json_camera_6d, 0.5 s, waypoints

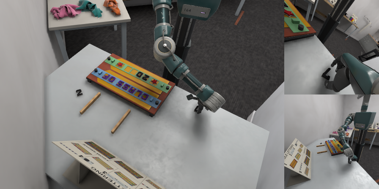R 308 68 1103, -7 61 79, 23 -76 61, 31, tips 15 15 124, 15 79 125, 6 44 74, -10 40 66, -21 39 60. Base. Camera 886, 6 -60 -79
{"arm": {"position": [0.308, 0.068, 1.103], "rotation": [-0.972, -0.221, 0.084, 0.226, -0.763, 0.606], "gripper": 0.031, "thumb": [0.015, 0.015, 0.124], "index": [0.015, 0.079, 0.125], "middle": [0.006, 0.044, 0.074], "ring": [-0.010, 0.040, 0.066], "little": [-0.021, 0.039, 0.060]}, "base": [0.000, 0.000, 0.000]}

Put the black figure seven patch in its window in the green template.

{"arm": {"position": [0.307, 0.073, 1.110], "rotation": [-0.972, -0.218, 0.083, 0.223, -0.764, 0.606], "gripper": 0.025, "thumb": [0.015, 0.020, 0.124], "index": [0.015, 0.073, 0.125], "middle": [0.006, 0.044, 0.074], "ring": [-0.010, 0.040, 0.066], "little": [-0.021, 0.039, 0.060]}, "base": [0.000, 0.000, 0.000]}
